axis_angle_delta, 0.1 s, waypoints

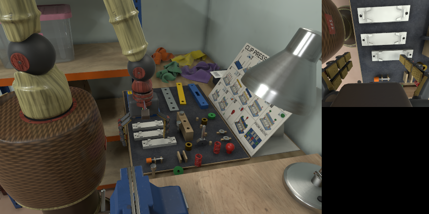R 351 -91 0, 0 0 -100, 100 4 0, 132. Camera 309 -720 551, 13 83 -55, 99 -15 0

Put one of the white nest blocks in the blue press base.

position: 5.3 0.2 -0.2; rotation: 0.45 0.38 0.81 0.4
